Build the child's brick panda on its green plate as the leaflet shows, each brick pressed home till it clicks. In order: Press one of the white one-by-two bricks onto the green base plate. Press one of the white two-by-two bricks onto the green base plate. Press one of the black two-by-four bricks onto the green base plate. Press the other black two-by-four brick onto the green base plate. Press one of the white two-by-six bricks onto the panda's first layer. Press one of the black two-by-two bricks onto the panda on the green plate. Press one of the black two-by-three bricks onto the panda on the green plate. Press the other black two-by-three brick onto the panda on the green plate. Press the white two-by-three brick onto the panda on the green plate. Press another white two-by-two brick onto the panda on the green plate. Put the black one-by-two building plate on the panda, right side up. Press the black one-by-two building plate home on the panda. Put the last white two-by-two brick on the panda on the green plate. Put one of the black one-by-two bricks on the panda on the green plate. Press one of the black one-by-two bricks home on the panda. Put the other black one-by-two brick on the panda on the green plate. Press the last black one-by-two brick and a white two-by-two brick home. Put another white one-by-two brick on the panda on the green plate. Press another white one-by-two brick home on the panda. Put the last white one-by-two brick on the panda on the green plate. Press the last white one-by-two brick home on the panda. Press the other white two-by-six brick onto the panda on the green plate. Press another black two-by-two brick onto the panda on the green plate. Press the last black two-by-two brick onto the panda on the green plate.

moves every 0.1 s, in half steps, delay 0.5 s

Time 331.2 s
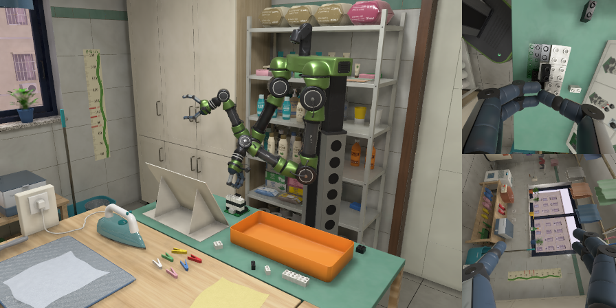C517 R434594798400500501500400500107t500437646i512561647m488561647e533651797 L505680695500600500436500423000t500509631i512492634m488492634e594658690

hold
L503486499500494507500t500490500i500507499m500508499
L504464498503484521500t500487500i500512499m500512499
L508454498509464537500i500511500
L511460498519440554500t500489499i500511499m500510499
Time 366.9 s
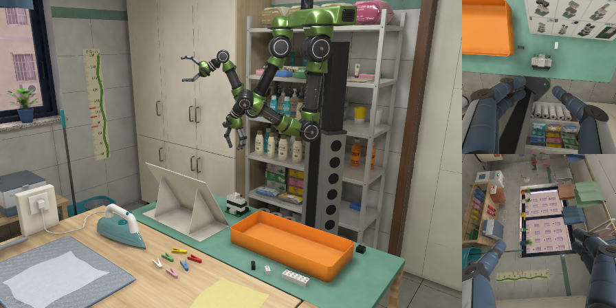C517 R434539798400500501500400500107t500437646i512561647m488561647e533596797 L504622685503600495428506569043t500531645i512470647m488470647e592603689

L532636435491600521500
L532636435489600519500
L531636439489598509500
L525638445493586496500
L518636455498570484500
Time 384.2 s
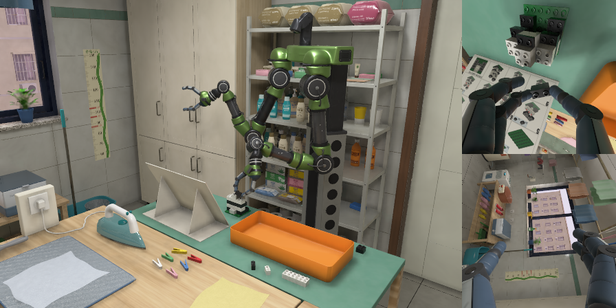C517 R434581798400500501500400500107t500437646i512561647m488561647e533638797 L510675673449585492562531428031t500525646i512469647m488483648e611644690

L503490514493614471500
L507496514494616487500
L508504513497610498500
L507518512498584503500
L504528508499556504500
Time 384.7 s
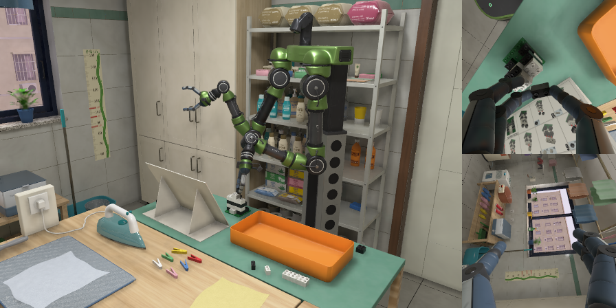C517 R434581798400500501500400500107t500437646i512561647m488561647e533638797 L511673676485599500492499400031t500525646i512469647m488483648e602645689

L502524504501530503500
hold
hold
hold
hold
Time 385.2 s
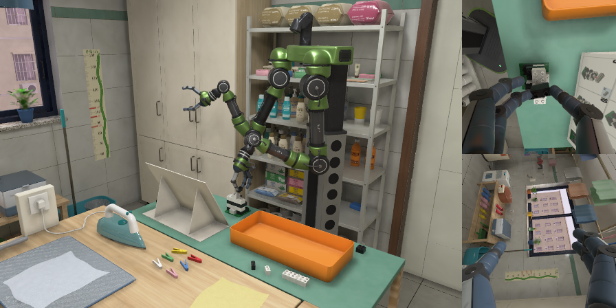C517 R434581798400500501500400500107t500437646i512561647m488561647e533638797 L511673680499600500421499439031t500525646i512469647m488483648e608645690

hold
hold
hold
hold
hold
L503500499
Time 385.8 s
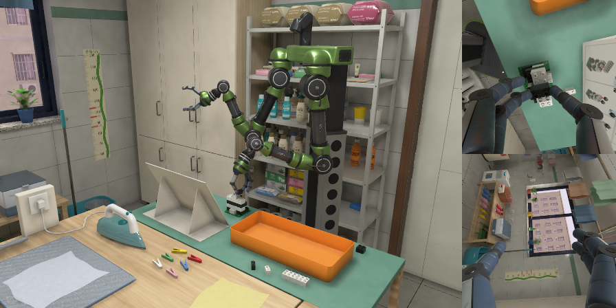C517 R434581798400500501500400500107t500437646i512561647m488561647e533638797 L511676680498600501414498450031t500525646i512469647m488483648e611644690

L501504498499502497500
L501518498
L501530498
L502528501
L502520501
L501512503
L502510501
L502508501
hold
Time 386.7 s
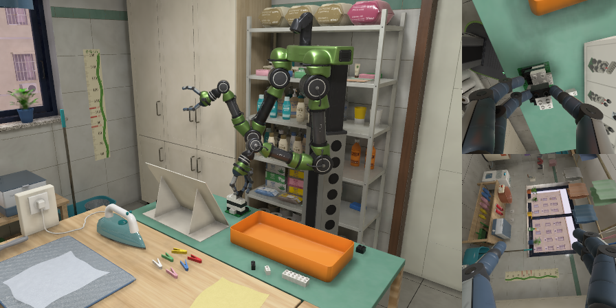C517 R434581798400500501500400500107t500437646i512561647m488561647e533638797 L511679680499600501413499450031t500525646i512469647m488483648e611644690

L503502499
hold
hold
Lt500499500m500501500
L503498499t500501500m500501500
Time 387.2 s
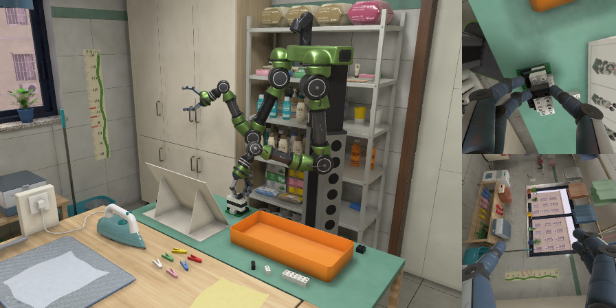C517 R434581798400500501500400500107t500437646i512561647m488561647e533638797 L511682680499600501413500451031t500525646i512469647m488483648e612644690

Lt500502500i500498500m500499500
Lt500502500i500497500m500498500
Lt500503500i500495500m500497500
Lt500506500i500493500m500489499
Lt500505499i500496500m500487499
L500496500t500503499i500500499m500490499
L500486500i500504500m500495499
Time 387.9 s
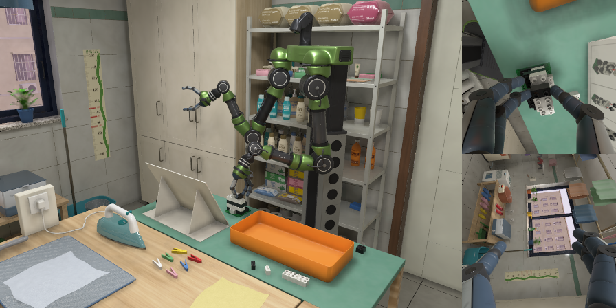C517 R434581798400500501500400500107t500437646i512561647m488561647e533638797 L511682680499600501413499450034t500527646i512469647m488482648e612644690

L502476501i500506500
L503472499
L503476499
L501484498
hold
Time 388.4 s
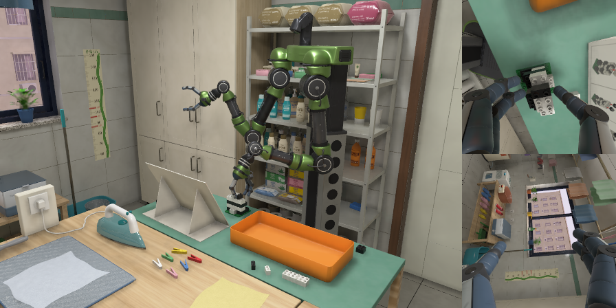C517 R434581798400500501500400500107t500437646i512561647m488561647e533638797 L511682680499600501413500450049t500532646i512463647m488470647e612644690

hold
hold
Lt500490500i500510500m500508500
Lt500481500i500517499m500516500
Lt500479498i500519496m500519496
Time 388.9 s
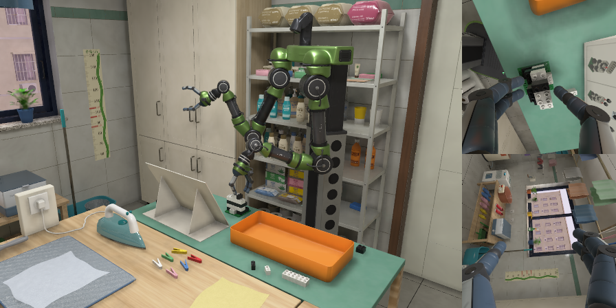C517 R434581798400500501500400500107t500437646i512561647m488561647e533638797 L511677680499600501413499450046t500532645i512469646m488469647e610644690

Lt500479497i500519495m500520495
Lt500483496i500518494m500519494
Li500515495m500515495
hold
Lm500507497
hold
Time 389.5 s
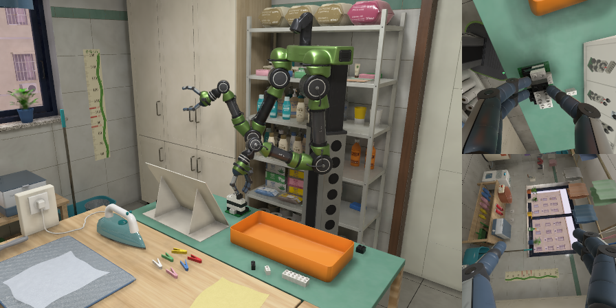C517 R434581798400500501500400500107t500437646i512561647m488561647e533638797 L511677680499600501413499450018t500517645i512482646m488481646e610644690

hold
L500498507498500499500
L497500512
L497506512499500497500
L498514506
L502518501
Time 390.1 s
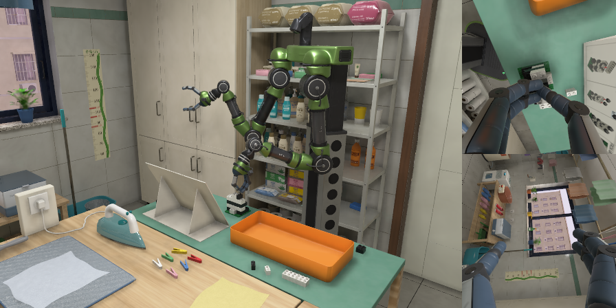C517 R434581798400500501500400500107t500437646i512561647m488561647e533638797 L511677680499600501413500450000t500505643i512497641m488497641e610644690

L503516499
L503514499
L503516499
L503516499
L503518499t500494498
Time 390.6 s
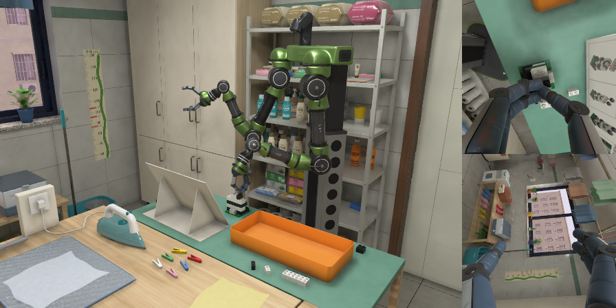C517 R434581798400500501500400500107t500437646i512561647m488561647e533638797 L510679682501600500413501451000t500505643i512497641m488497641e609645690

L503518499t500492497
Lt500490496
L503512499t500488495
L503504499t500486494m500507498
L501484506t500485492m500508497
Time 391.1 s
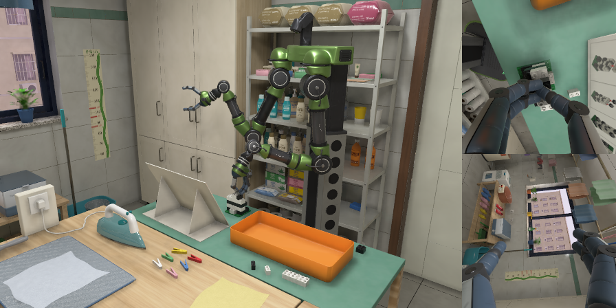C517 R434581798400500501500400500107t500437646i512561647m488561647e533638797 L510681682500600500413500450000t500504642i512497641m488498641e610644690

L498464513t500487493m500507498
L492456523t500495497m500507497
L487462527t500498498m500507497
L490480522t500498498
Lt500497498m500506497
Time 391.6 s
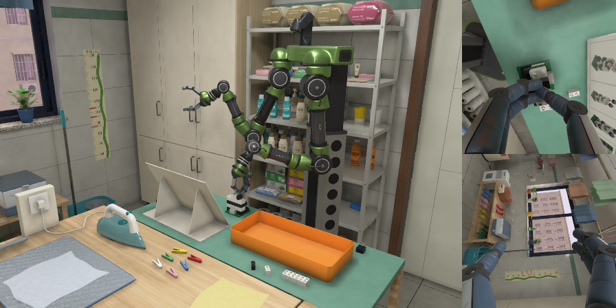C517 R434581798400500501500400500107t500437646i512561647m488561647e533638797 L510680682500600500413500450000t500502643i512496642m488497641e609645690

hold
Lt500496498
hold
L503498495500498500500t500511502i500488505m500488505
L504500469500490500500t500520502i500479505m500479505
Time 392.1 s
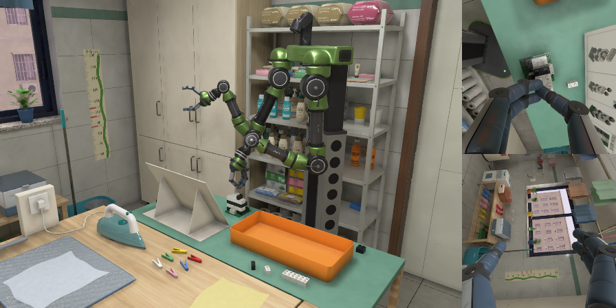C517 R434581798400500501500400500107t500437646i512561647m488561647e533638797 L508674686500600500413500450000t500504643i512497641m488498642e605645689

L506502434500478500500t500525502i500476505m500472505
L509506393500466500500t500520501i500479502
L512508364499458502500
L515512349497452501500
L515512341497450501500
L515514341497450501500
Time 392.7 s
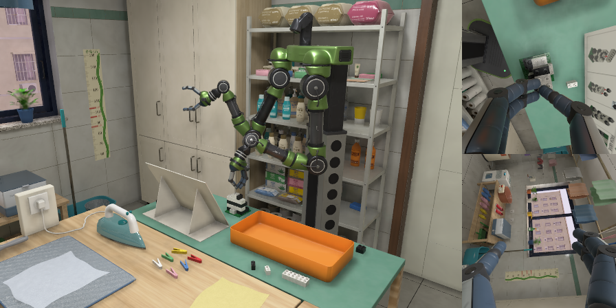C517 R434581798400500501500400500107t500437646i512561647m488561647e533638797 L508674685501600500414501449005t500512644i512490645m488490645e605645689

L514514339497450501500
L514514339497450501500
L514512339498448499500
L514512339498448499500
L514512339498448499500
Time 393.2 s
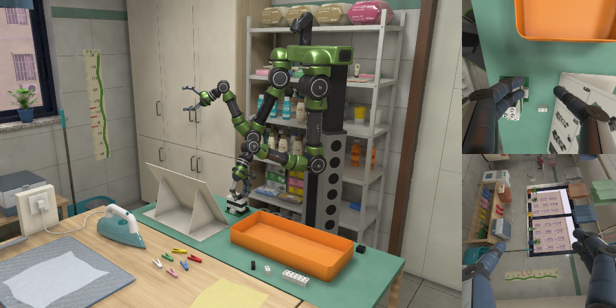C517 R434581798400500501500400500107t500437646i512561647m488561647e533638797 L510676656500600501434501425045t500532645i512469647m488470647e601645691

L514514339496450499500
L513514340496450499500
L515518341497450501500
L513524343497450501500
L513542350497452501500
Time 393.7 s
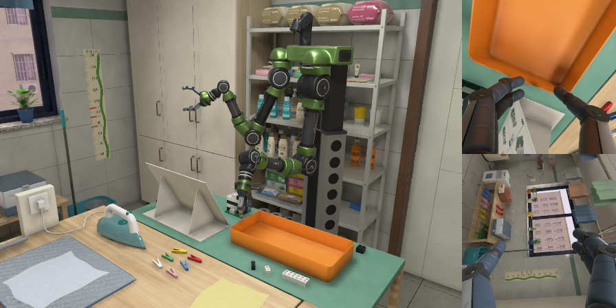C517 R434581798400500501500400500107t500437646i512561647m488561647e533638797 L513679620500600501468501405046t500532645i512469647m488469647e587645684

L511556365498458499500
L509566403498468499500
L506564441497480501500
L504546476
hold
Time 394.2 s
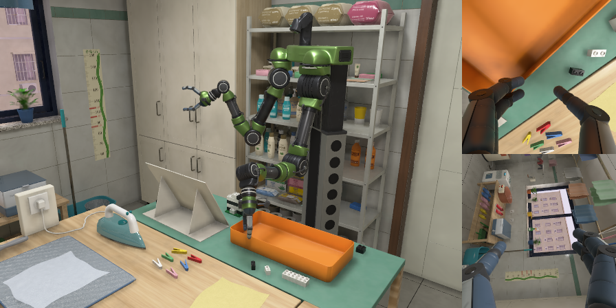C517 R434581798400500501500400500107t500437646i512561647m488561647e533638797 L516684585500600501506501400046t500532645i512469647m488469647e573639665

hold
hold
hold
hold
hold
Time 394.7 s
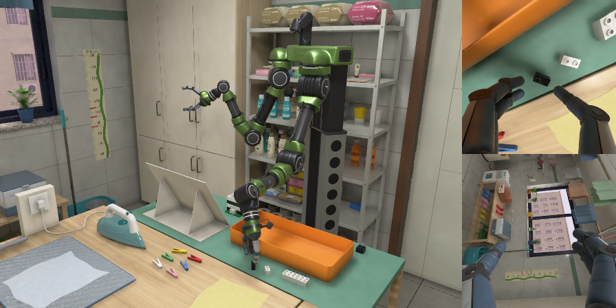C517 R434581797400500501500400500107t500437646i512561647m488561647e533638797 L518697564500600501528501404046t500532645i512469647m488469647e565630649

hold
hold
L502498501
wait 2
L500512500
L498524499498502499500
L500530500
L502526501
L501514503500500500500
